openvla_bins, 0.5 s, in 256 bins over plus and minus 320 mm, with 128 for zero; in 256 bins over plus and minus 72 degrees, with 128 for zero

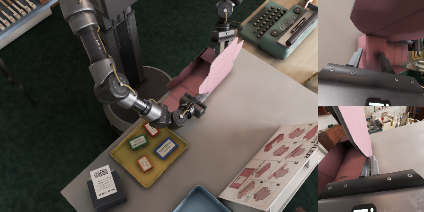R 206 -53 1428, 65 -53 54, 75 56 -36, 3. L 290 -228 1487, 4 93 37, -77 26 -58, 50. Camera 1270, -6 -49 -87

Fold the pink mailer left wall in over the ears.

128 128 128 128 128 128 0 131 137 139 151 140 97 90
